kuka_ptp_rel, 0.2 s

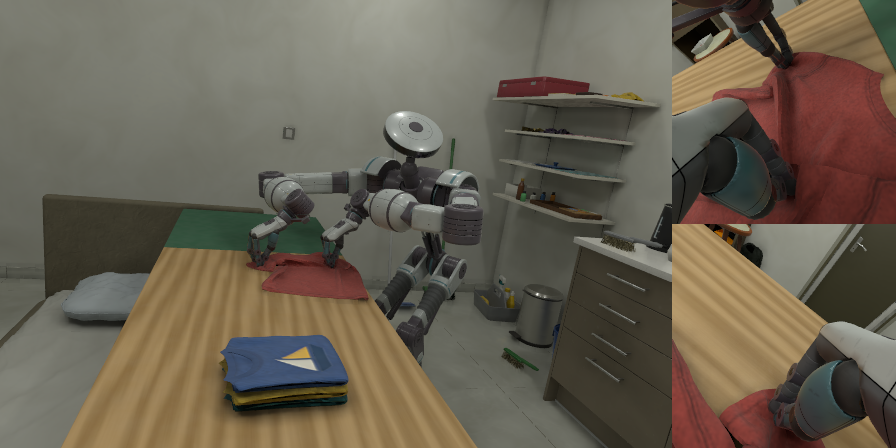R joints 117 45 -84 114 41 -93 92, 787 -171 22, 8 -4 -100, 90 -43 9, 0, tips 20 53 153, 31 62 155, 6 58 153. L joints 127 32 -95 136 52 -89 94, 551 -39 24, -4 1 -100, -98 20 4, 0, tips 17 -61 148, 30 -56 152, 5 -65 155. Torso joints 275. Base. Camera 1806 1047 551, -74 -64 -22, -67 73 11

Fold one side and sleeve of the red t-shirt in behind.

R: PTP_REL {A1 0.25, A2 0.00, A3 0.76, A4 -0.78, A5 1.85, A6 0.19, A7 -0.89}
R: GRIP(0.5)
L: PTP_REL {A1 0.01, A2 0.02, A3 0.01, A4 0.06, A5 -0.01, A6 -0.03, A7 0.04}
